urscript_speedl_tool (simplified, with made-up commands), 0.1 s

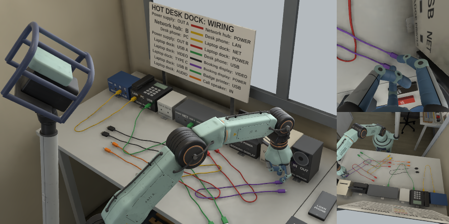R 325 1138 1156, 6 100 0, 100 -6 5, 28, tips 0 28 102, 16 9 147, -17 10 147. Base. Camera 1179, -4 58 81, 100 7 0

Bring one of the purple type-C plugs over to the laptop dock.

speedl(in_tool([0.003, -0.015, 0.015, 0.00, 0.00, 0.00]), a=5)
rq_move(204)
set_thumb([0.000, 0.000, 0.000])
set_index([0.000, 0.000, 0.000])
set_middle([0.000, 0.000, 0.000])
set_base([0.000, 0.000, 0.00])
